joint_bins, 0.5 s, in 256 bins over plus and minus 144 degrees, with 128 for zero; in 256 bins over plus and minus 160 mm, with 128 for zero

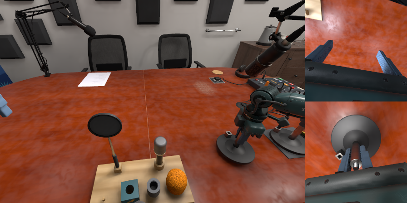R joints 93 72 -105 99 -91 78 136, 434 -400 82, -1 0 -100, -95 31 1, 21. L joints 132 71 -111 100 -74 107 -152, 402 398 314, 0 0 -100, 0 100 0, 110. Torso joints 332. Base. Camera 118 -9 526, 81 -7 -58, -9 -100 0

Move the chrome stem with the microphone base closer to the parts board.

131 125 128 138 128 131 100 0 128 128 128 128 128 128 128 255 128 128 128 128
